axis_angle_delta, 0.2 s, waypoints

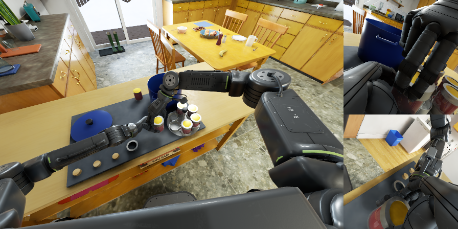R 456 15 128, 0 1 -100, -51 86 0, 48, tips 13 9 105, 20 70 105, 5 71 105, -8 36 47, -18 35 43. L 458 19 83, -11 -88 -45, -99 12 0, 49, tips 12 -7 105, 20 -69 106, 5 -69 106, -8 -33 55, -18 -33 50. Base. Camera 130 -8 583, 61 -8 -79, -12 -99 0

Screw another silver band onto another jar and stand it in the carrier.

right position: 0.0 0.0 0.1; rotation: 0.00 0.01 -1.00 32.2; gripper: 3.3; thumb: 0.2 3.8 -1.1; index: -0.2 -2.0 -0.3; middle: 0.0 -2.1 -0.6; ring: 0.0 -0.1 0.0; little: 0.0 0.0 0.0
left position: -0.2 0.0 0.0; rotation: 0.00 0.00 1.00 18.4; gripper: 3.1; thumb: 0.5 -4.6 -1.6; index: -0.3 2.4 -0.6; middle: -0.1 2.4 -0.9; ring: 0.0 0.0 -0.3; little: 0.0 0.0 -0.2
base: 0.0 0.0 0.0
